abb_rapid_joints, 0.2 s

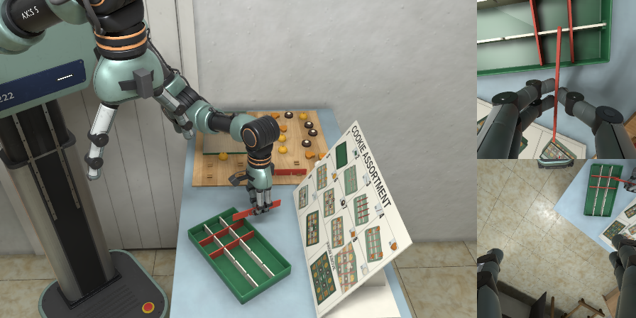R joints 110 -21 5 8 -114 -67, 623 -11 1378, 0 0 -100, 0 100 0, 126, tips 0 -75 146, 12 74 147, -12 74 147. L joints 17 19 91 23 -105 -15, 509 342 931, 4 -6 -100, -96 28 -6, 0, tips 0 7 144, 12 -7 146, -12 -7 146. Torso joints 831. Base. Camera 1073 -225 1741, -58 52 -63, 67 75 0
T_ROB_R: MoveAbsJ [110.2,-20.7,5.4,7.6,-114.2,-67.3], vmax, fine, tool0;
T_ROB_R: g_MoveTo 126.1;
T_ROB_R: Set_thumb [0.0,-74.9,145.6];
T_ROB_R: Set_index [11.5,73.6,146.7];
T_ROB_R: Set_middle [-11.5,73.6,146.7];
T_ROB_L: MoveAbsJ [16.8,19.5,90.5,22.8,-104.6,-15.2], vmax, fine, tool0;
T_ROB_L: g_MoveTo 0.0;
T_ROB_L: Set_thumb [0.0,7.3,144.4];
T_ROB_L: Set_index [11.5,-6.9,145.9];
T_ROB_L: Set_middle [-11.5,-6.6,146.3];
Set_torso [831.2];
Set_base [0.0,0.0,0.0];

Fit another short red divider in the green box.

T_ROB_R: MoveAbsJ [110.3,-20.8,5.4,7.7,-114.2,-67.2], vmax, fine, tool0;
T_ROB_L: MoveAbsJ [20.8,10.8,87.0,14.5,-104.4,-11.3], vmax, fine, tool0;
T_ROB_L: Set_thumb [0.0,-12.8,132.7];
T_ROB_L: Set_index [11.5,9.3,137.6];
T_ROB_L: Set_middle [-11.5,10.6,137.7];
Set_base [0.0,-0.1,0.0];
